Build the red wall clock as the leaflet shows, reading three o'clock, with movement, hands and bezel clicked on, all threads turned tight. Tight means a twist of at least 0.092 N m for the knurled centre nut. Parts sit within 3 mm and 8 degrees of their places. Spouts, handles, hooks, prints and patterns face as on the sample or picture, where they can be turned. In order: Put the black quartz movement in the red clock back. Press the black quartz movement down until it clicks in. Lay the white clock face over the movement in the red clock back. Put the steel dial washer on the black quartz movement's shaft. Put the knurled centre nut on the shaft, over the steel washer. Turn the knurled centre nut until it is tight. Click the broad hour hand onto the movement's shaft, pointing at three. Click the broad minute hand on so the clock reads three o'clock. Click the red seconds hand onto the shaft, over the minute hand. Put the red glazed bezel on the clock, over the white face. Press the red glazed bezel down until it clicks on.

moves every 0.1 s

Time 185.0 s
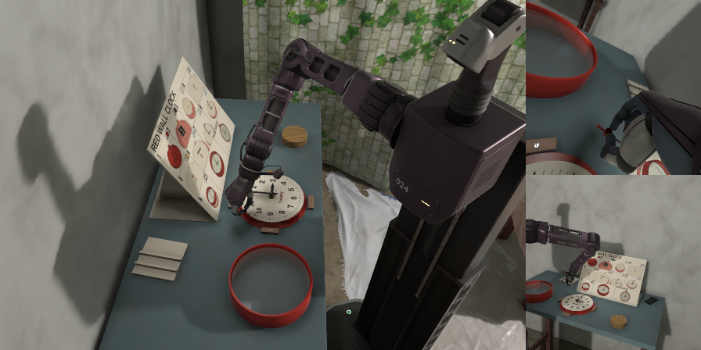C545 R494751459507600501434505426002t514527590i516546591m505537554r492535549l482534544e533659514

R514500517500490499500e514502507
R513500516500490499500e519508508
R513501516500489499500e521510508
R513501516500490499500e519510506
R512501515500490499500e517511504
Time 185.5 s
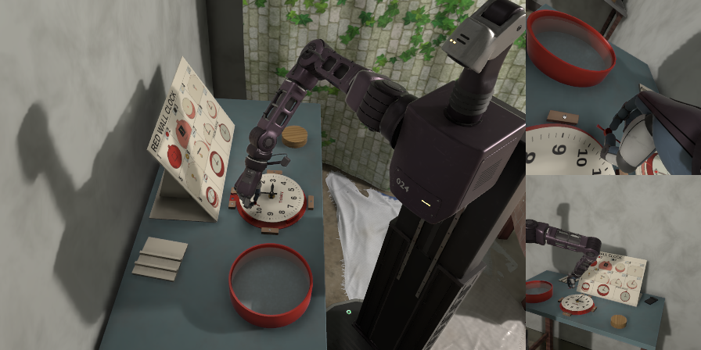C545 R500751466508600503446507416002t514527590i516546591m505537554r492535549l482534544e545662519

R516502522501485499500e525516504
R525505535501476499500e537528502
R529509541500471498500e537531498
R525512535500474498500e522527494
R516513525501481499500e508519494
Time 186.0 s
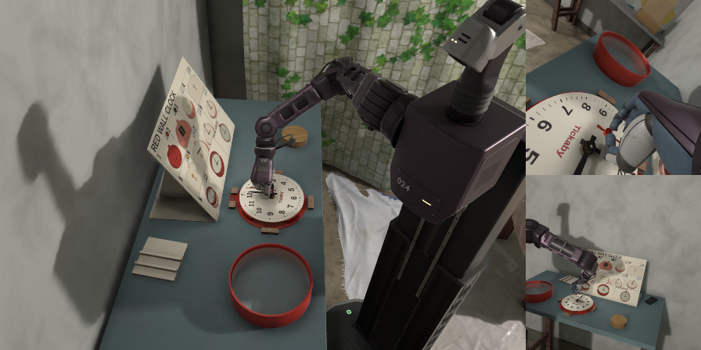C545 R512755482508599507486508401002t514527590i516546591m505537554r492535549l482534544e563675520

R507512515502489499500t502504498i500497499r499501499e499510496
R503509508501495499500
R501505504
Rt500504498i500496498
Rt499503500i501497499
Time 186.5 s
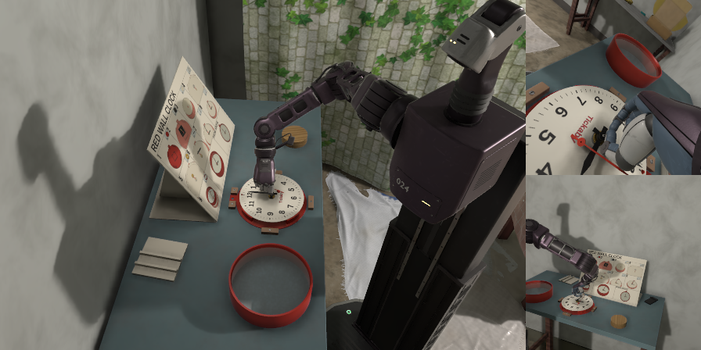C545 R513758485509599508493509401000t516531589i516543590m505537554r491536548l482534544e564678518

Rt498501502i500499501m500499507r500498507l500498506
Rt499503502m500499508r500498508
hold
R500502502t500504500
Rt500501499i500498499
